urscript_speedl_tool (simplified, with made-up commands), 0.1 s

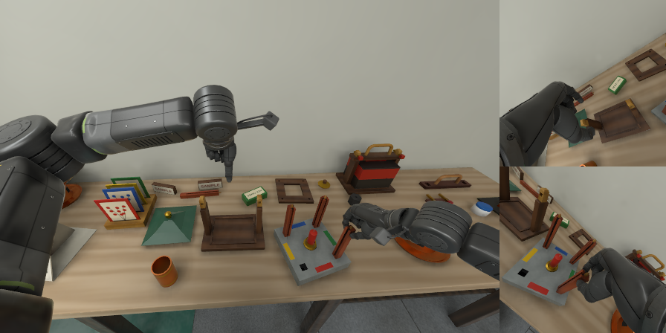R 292 482 320, -7 100 6, -27 -8 96, 1, tips 15 39 121, 15 66 125, 6 45 63, -10 43 56, -22 42 51. L -59 318 409, 0 100 -1, 16 -1 -99, 38, tips 15 -11 124, 15 -83 126, 6 -43 74, -10 -40 66, -22 -39 60. Base. Camera 660, 0 60 80, 100 0 0

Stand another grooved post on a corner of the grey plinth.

right: speedl(in_tool([0.001, 0.001, -0.019, 0.00, 0.00, 0.00]), a=5)
right: rq_move(255)
right: set_thumb([0.000, 0.000, 0.000])
right: set_index([0.000, 0.000, 0.000])
right: set_middle([0.000, 0.000, 0.000])
right: set_ring([0.000, 0.000, 0.000])
right: set_little([0.000, 0.000, 0.000])
left: speedl(in_tool([0.000, 0.000, 0.000, 0.00, 0.00, 0.00]), a=5)
left: rq_move(155)
left: set_thumb([0.000, 0.000, 0.000])
left: set_index([0.000, 0.000, 0.000])
left: set_middle([0.000, 0.000, 0.000])
left: set_ring([0.000, 0.000, 0.000])
left: set_little([0.000, 0.000, 0.000])
set_base([0.000, 0.000, 0.00])
